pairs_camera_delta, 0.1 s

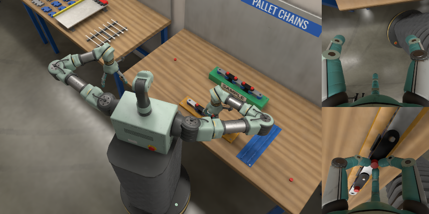R 318 59 1648, 4 56 83, -70 61 -37, 18, tips 0 -20 132, 14 8 133, -13 8 132. L -295 -178 1688, 4 56 83, 94 27 -23, 142, tips 0 82 147, 71 -41 147, -71 -41 147. Base. Camera 2294, -4 -56 -83

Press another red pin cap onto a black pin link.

R: position x=+0 y=-2 z=-3 rotation rx=-0.2 ry=-0.1 rz=+0.0 grip=+18 thumb thumb_x=+0 thumb_y=-10 thumb_z=+0 index index_x=+10 index_y=+6 index_z=+0 middle middle_x=-11 middle_y=+7 middle_z=+0 | L: position x=+0 y=+0 z=+0 | base forward=+0 left=+0 turn_left=+0.0
